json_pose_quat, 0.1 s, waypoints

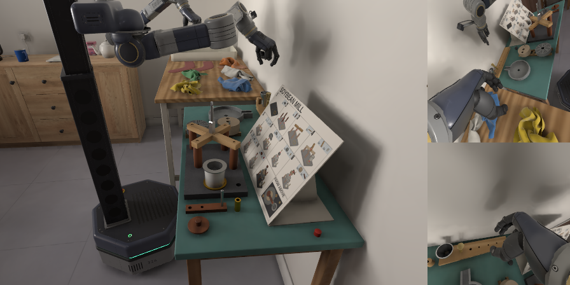R 642 -195 1035, 23 10 -97, 57 -82 5, 36, tips 15 22 124, 24 72 125, 6 72 125, -10 40 66, -21 39 60. L 441 207 1100, 0 0 -100, -45 89 0, 40, tips 15 -19 124, 24 -74 125, 7 -74 125, -10 -40 66, -21 -39 60. Base. Camera -42 -1138 1301, 35 78 -51, 91 -41 -1
{"right": {"position": [0.642, -0.195, 1.035], "rotation": [0.015, -0.946, -0.299, -0.127], "gripper": 0.036, "thumb": [0.015, 0.022, 0.124], "index": [0.024, 0.072, 0.125], "middle": [0.006, 0.072, 0.125], "ring": [-0.010, 0.040, 0.066], "little": [-0.021, 0.039, 0.060]}, "left": {"position": [0.441, 0.207, 1.100], "rotation": [0.002, -0.233, 0.972, 0.000], "gripper": 0.040, "thumb": [0.015, -0.019, 0.124], "index": [0.024, -0.074, 0.125], "middle": [0.007, -0.074, 0.125], "ring": [-0.010, -0.040, 0.066], "little": [-0.021, -0.039, 0.060]}, "base": [0.000, 0.000, 0.000]}

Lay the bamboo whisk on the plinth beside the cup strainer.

{"right": {"position": [0.707, -0.139, 0.974], "rotation": [0.022, -0.931, -0.338, -0.138], "gripper": 0.035, "thumb": [0.015, 0.022, 0.125], "index": [0.024, 0.072, 0.126], "ring": [-0.010, 0.040, 0.065], "little": [-0.022, 0.040, 0.058]}, "left": {"gripper": 0.039, "ring": [-0.010, -0.041, 0.066]}, "base": [0.000, 0.000, 0.001]}
